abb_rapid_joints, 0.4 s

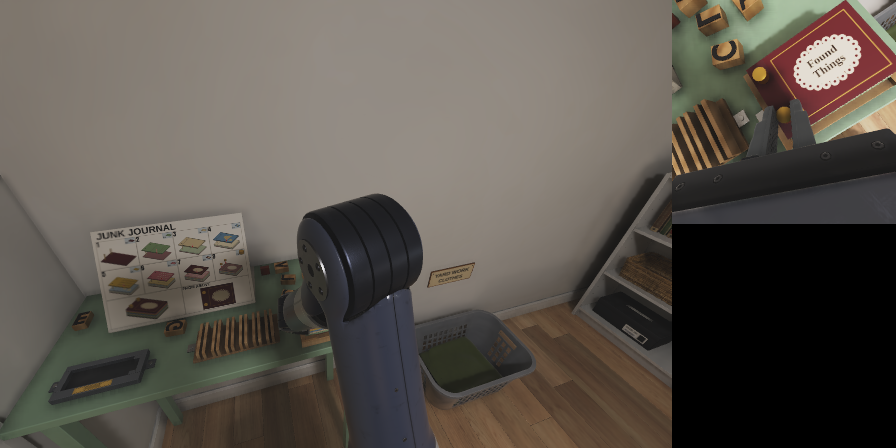R joints -8 28 113 -70 20 -83, 514 -5 84, 55 -25 -80, -42 -91 -1, 17. Torso joints 499. Base. Camera 23 119 697, 78 -33 -53, -39 -92 0
MoveAbsJ [-8.5,27.7,112.5,-69.9,20.3,-83.4], vmax, fine, tool0;
g_MoveTo 16.9;
Set_torso [498.6];
Set_base [0.0,0.0,0.0];

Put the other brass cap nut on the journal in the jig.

MoveAbsJ [-8.6,28.7,112.7,-73.0,20.0,-79.9], vmax, fine, tool0;
g_MoveTo 0.4;
Set_base [0.0,-0.1,0.0];
